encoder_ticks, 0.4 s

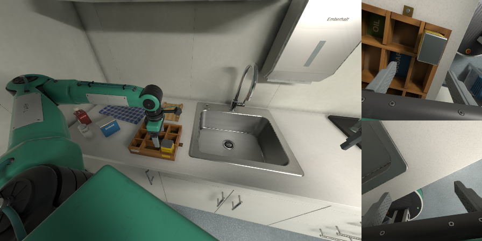R joints 105 58 -95 92 -82 97 -146, 611 -389 216, 0 0 -100, 0 -100 0, 110. L joints 107 72 -106 136 93 -86 -3, 396 304 124, 1 0 -100, -92 -40 -1, 86. Torso joints 669. Base. Camera 128 39 556, 64 36 -68, 49 -87 0
3244,2706,965,3092,1118,3154,389,110,3270,2872,836,3599,3109,1072,2011,86,669,0,0,2048

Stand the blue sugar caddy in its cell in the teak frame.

3243,2705,965,3091,1118,3154,389,110,3269,3045,861,3555,3092,1008,1972,86,669,0,0,2048
